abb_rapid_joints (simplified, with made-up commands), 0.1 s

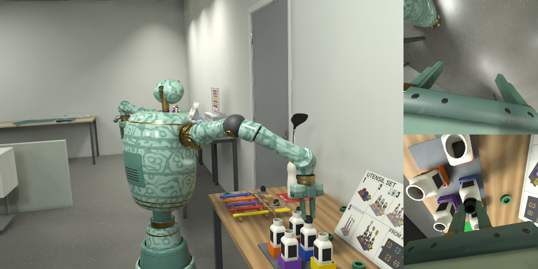R joints 40 112 -83 63 -73 68 -134, 117 -802 969, -6 -11 -99, 86 -51 1, 23. L joints 99 30 75 91 41 130 11, 195 677 1097, 0 0 -100, 0 100 0, 110. Torso joints 339. Base. Camera -991 -1540 1502, 63 76 -16, 76 -65 -5
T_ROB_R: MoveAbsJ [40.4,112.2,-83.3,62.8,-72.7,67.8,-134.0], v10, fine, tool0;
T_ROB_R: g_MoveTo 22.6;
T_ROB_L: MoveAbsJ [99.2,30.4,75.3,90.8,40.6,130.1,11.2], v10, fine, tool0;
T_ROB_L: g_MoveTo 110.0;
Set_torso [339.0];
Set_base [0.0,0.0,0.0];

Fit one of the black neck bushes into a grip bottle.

T_ROB_R: MoveAbsJ [43.4,107.6,-86.6,51.9,-66.7,75.7,-146.3], v500, fine, tool0;
T_ROB_R: g_MoveTo 12.7;
T_ROB_L: MoveAbsJ [99.1,30.4,75.3,90.8,40.7,130.1,11.2], v10, fine, tool0;
Set_base [0.0,0.2,0.0];
